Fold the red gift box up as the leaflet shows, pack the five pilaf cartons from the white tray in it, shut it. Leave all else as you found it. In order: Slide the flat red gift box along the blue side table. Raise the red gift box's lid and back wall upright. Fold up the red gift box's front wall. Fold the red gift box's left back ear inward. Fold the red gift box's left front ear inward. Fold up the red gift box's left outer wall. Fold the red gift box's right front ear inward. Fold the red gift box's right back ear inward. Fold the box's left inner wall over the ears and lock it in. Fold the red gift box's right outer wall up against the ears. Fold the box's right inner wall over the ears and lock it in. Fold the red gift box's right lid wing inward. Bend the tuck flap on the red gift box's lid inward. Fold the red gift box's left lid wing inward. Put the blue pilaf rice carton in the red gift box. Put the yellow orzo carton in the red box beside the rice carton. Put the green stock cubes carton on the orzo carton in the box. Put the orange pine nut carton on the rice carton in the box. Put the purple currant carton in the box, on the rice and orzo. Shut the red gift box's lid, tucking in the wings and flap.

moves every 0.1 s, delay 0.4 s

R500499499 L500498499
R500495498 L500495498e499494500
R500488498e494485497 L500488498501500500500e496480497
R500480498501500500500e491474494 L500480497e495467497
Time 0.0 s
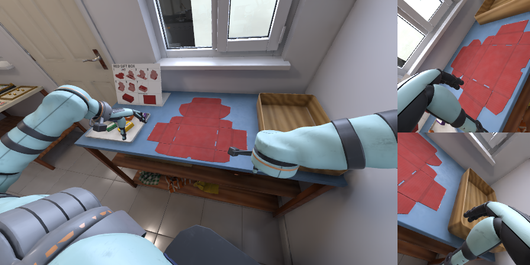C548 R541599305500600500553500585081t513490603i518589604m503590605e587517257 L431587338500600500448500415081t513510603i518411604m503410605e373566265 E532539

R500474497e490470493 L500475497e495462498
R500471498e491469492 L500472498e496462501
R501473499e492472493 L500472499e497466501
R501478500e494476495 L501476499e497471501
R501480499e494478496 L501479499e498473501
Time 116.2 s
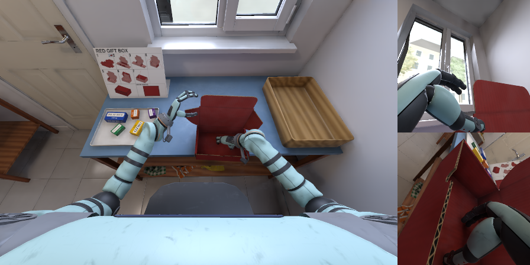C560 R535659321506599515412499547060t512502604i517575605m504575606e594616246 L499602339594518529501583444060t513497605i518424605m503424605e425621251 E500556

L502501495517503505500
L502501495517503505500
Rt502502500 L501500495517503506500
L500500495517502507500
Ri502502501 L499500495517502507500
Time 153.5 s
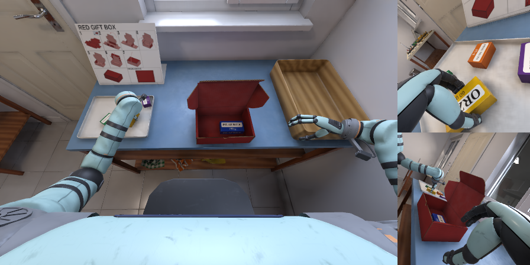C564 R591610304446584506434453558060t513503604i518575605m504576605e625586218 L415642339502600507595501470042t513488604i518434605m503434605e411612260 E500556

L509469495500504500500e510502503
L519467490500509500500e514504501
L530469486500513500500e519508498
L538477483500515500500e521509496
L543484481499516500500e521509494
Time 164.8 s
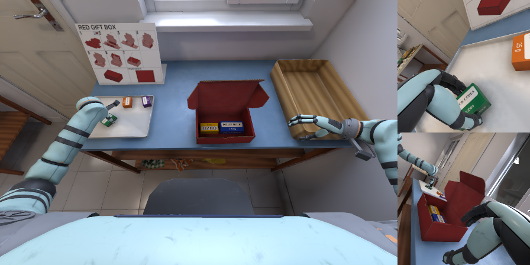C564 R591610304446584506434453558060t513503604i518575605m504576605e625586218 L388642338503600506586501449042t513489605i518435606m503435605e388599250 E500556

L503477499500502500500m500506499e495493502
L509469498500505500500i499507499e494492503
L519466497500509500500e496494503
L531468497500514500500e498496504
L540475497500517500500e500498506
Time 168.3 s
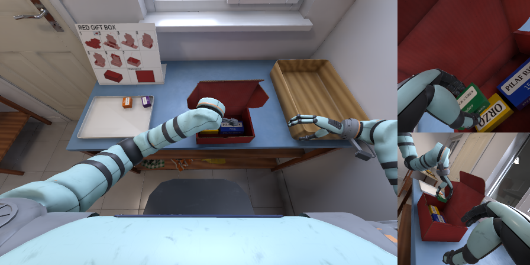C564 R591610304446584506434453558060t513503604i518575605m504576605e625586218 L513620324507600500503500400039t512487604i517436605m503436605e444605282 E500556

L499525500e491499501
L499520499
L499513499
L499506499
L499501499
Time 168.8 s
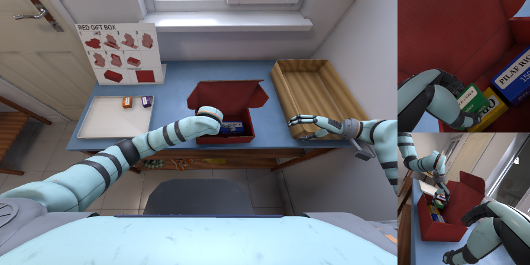C564 R591610304446584506434453558060t513503604i518575605m504576605e625586218 L513630324507600500503500400039t513487605i517436605m503436605e441605282 E500556

hold
hold
Lt501494499i500503500m500502499
Lt499500500i500501500m500501500
Lt500501500i500499500m500499500
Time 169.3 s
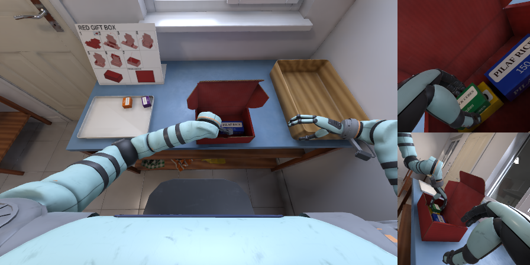C564 R591610304446584506434453558060t513503604i518575605m504576605e625586218 L513636325507600500503500400039t513487605i517436605m503436605e439605282 E500556

Lt500502500i500498500m500498500
Lt500502500i500498500m500497500
Lt500502500i500497500m500497500
Lt500507500i500492500m500492500
Lt500512500i500487500m500487500
Lt500512500i500487500m500487500
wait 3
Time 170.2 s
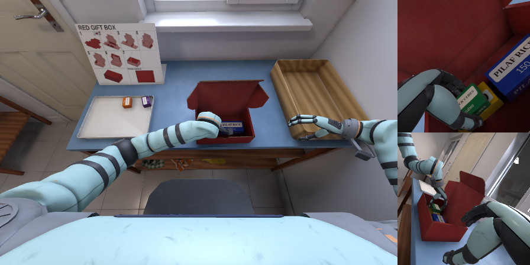C564 R591610304446584506434453558060t513503604i518575605m504576605e625586218 L513636325507600500503500400052t513493605i518429605m503429606e439605282 E500556

hold
L499499498
L499497498
L499493499
L499485498
L498475497
L492469492e502502498
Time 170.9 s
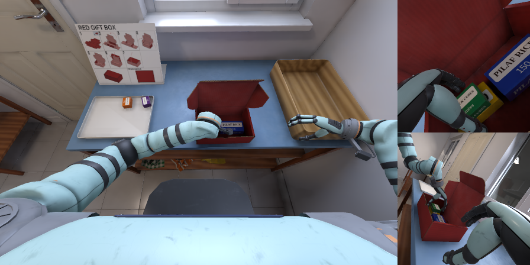C564 R591610304446584506434453558060t513503604i518575605m504576605e625586218 L513636324507600500503500400073t513504605i518418605m503418606e439605281 E500556

L483469485e496506492
L472474481501499499500e488511484
L461484480501498499500e478514479
L453492483500498499500e467511479
L449497490e458504482
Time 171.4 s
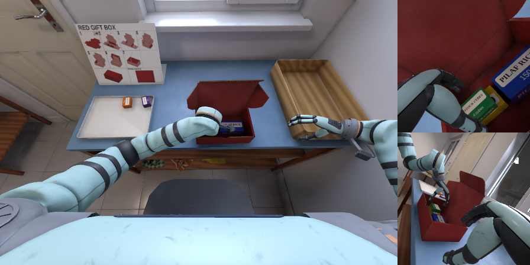C564 R591610304446584506434453558060t513503604i518575605m504576605e625586217 L512626323507600500503500400073t513504605i518418605m503418606e440606281 E500556

L448499498500498500500e452496486
L448500506500498499500
L450500514499498499500
L453499522
L455499527500498499500
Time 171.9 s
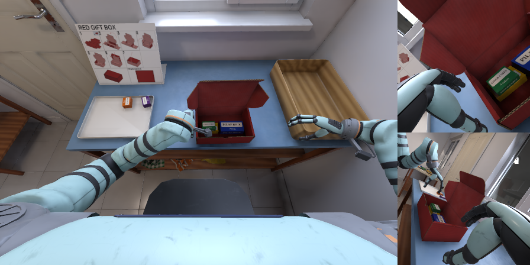C564 R591610304446584506434453558060t513503604i518575605m504576605e625586218 L491618315510600501505501400073t513504605i518418605m503418606e425611271 E500556

L455498529
L455498529501498499500
L455499528501498499500
L456500528501498499500
L456500529501498499500
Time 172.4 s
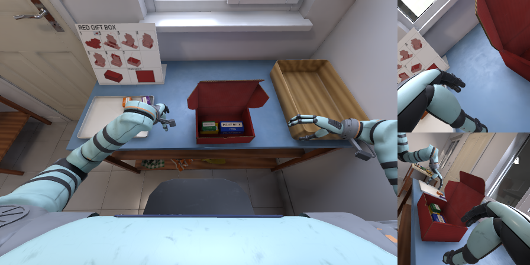C564 R591610304446584506434453558060t513503604i518575605m504576605e625586218 L465619324512599501508500400073t513504605i518418605m503418606e400602266 E500556

L456501529500498499500
L457502529500498499500
L457503530501498499500
L457504530
L458506528501498499500
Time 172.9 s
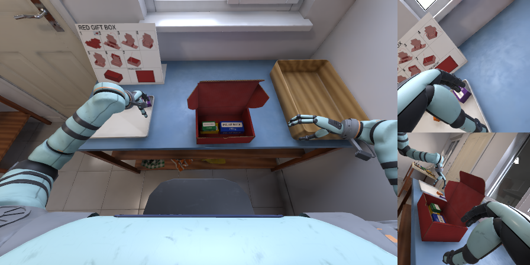C564 R591610304446584506434453558060t513503604i518575605m504576605e625586218 L440619341514599502511500401073t513504605i518418605m503418606e388593263 E500556

L460510526
L467512520500499499500
L477512512
L488509505501499500500
L496504501
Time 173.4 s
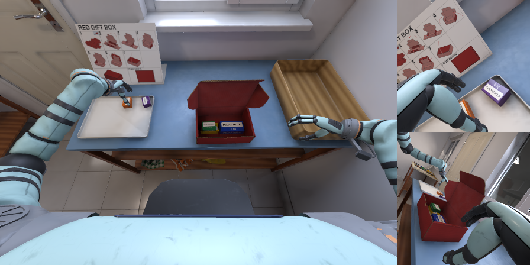C564 R591610304446584506434453558060t513503604i518575605m504576605e625586218 L417622357516599503514500401073t513504605i518418605m503418606e385587265 E500556

hold
hold
L500499499
hold
L500502499t500497500i500505500m501504500
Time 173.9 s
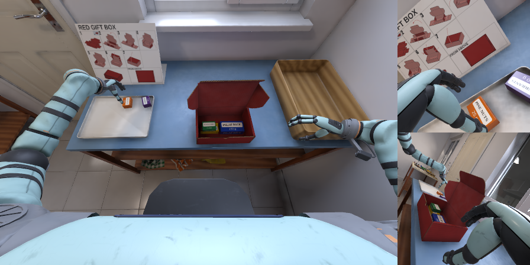C564 R591610304446584506434453558060t513503604i518575605m504576605e625586217 L406627364518598503516500401073t513504605i518418605m503418606e386587267 E500556

L500508498
L500516498t500497500i500505500m500504500
L500523498t500497500i500505500m500505500
L500523498i500505500m500505500
L500518499t500497500i500505500m500505500
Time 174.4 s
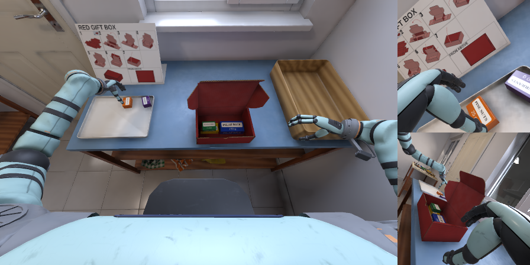C564 R591610304446584506434453558060t513503604i518575605m504576605e625586218 L406629364517598503516501401070t513502605i518421605m503420606e387587267 E500556

L499510499i500505500m500505500
L500503499t500498500i500505500m500505500
L500500499t500498500i500505500m500505500
Lt500498500i500505500m500505500
Lt500502500i500499500m500505500
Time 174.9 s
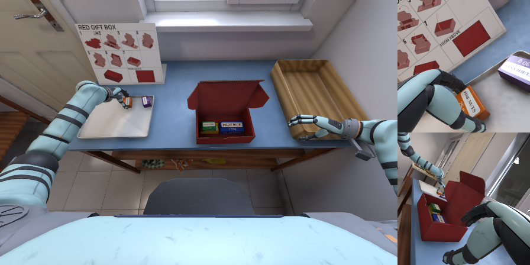C564 R591610304446584506434453558060t513503604i518575605m504576605e625586217 L406640364517598503516500401058t513498605i518428605m503427606e389592266 E500556

Lt500499500i500501500m500501500
Lt500494500i500503499
Lt500488500i500507499m500501499
L500495499m500503499
L500489499t500489500i500507500m500505499
L502480498i500508500
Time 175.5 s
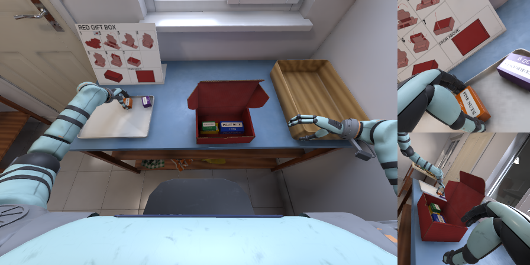C564 R591610304446584506434453558060t513503604i518575605m504576605e625586217 L406640364517598503516501401054t513498605i518432605m504433606e390592266 E500556

L507471496
L517467492
L528469486500501500500
L536474480
L540482474499501500500
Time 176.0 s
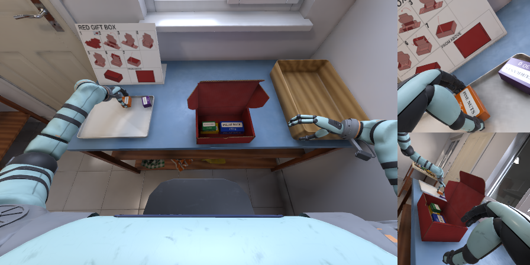C564 R591610304446584506434453558060t513503604i518575605m504576605e625586217 L406636363517598503516501401051t513496605i518433605m503432605e389591266 E500556

L541487469499502500500
L541490466
L542493465500502499500
L543495466
L543497468
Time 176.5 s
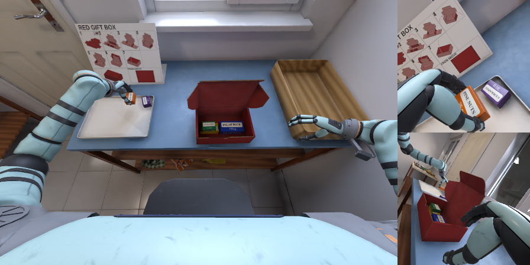C564 R591610304446584506434453558060t513503604i518575605m504576605e625586218 L422622355517599503515501401050t513496605i518434606m503433605e386589264 E500556

L545498469499502500500
L545498469
L544499469500502499500
L544499469500502499500
L544499469
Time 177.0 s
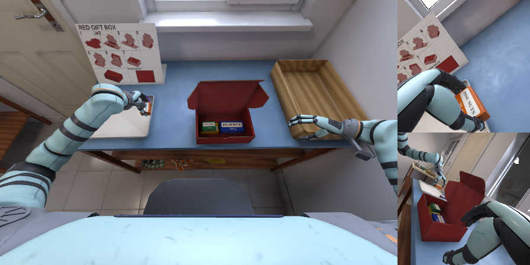C564 R591610304446584506434453558060t513503604i518575605m504576605e625586218 L445619337517599503513501401050t513496605i518434606m503433605e389594262 E500556

L545498473499502500500
L547499479
L549499487500501500500t502489500
L551498496500502499500
L552499501e547502517
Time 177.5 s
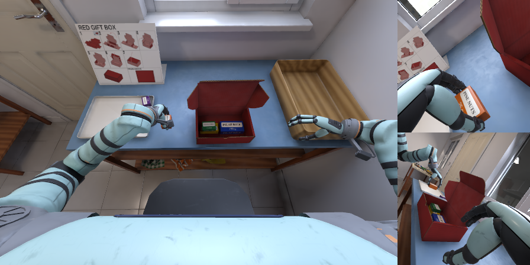C564 R591610304446584506434453558060t513503604i518575605m504576605e625586218 L470619320517598503510501401050t513496605i518434606m503433605e403605265 E500556

L552499505500501500500e545496519
L551499508500502500500e543492520
L551500510e540488520
L551500511500501499500e539484519
L551499512501501499500e539480518
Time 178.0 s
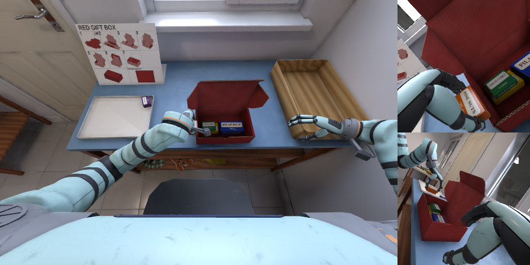C564 R591610304446584506434453558060t513503604i518575605m504576605e625586218 L497619315517598501507500400050t514496605i518434606m503433605e429612271 E500556

L550499511501502499500t499489500m500503500e535474522
L549499511e531464528
L542499510500501498500e526461527
L529499508e520467520
L516499505500501499500e512479512
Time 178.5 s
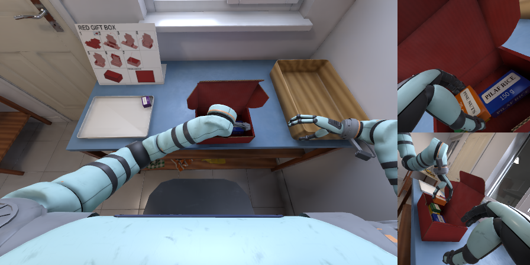C564 R591610304446584506434453558060t513503604i518575605m504576605e625586218 L526619320516599501505500400050t514496605i518434606m503433605e452604281 E500556

L505498503
hold
L498498500
hold
L499501500
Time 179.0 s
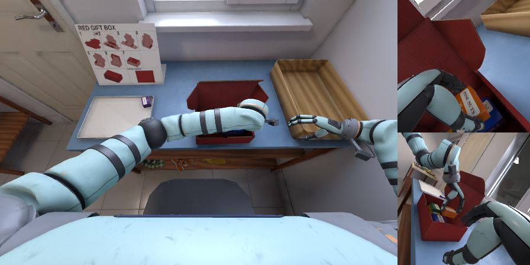C564 R591610304446584506434453558060t513503604i518575605m504576605e624586217 L546620325516599501503501400051t513496605i518433606m503433606e465588292 E500556

L499506501e500497503
L499513501e499494505
L499519502e499492505
L499521501e500492505
L499518500e501491505
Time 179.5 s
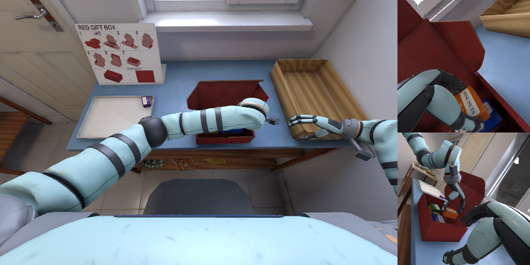C564 R591610304446584506434453558060t513503604i518575605m504576605e625586217 L547620325517599501502501400051t513496605i518433606m503433606e466588292 E500556

L498513500e502492505
L498506500e502493504
L499502499e502495503
hold
hold
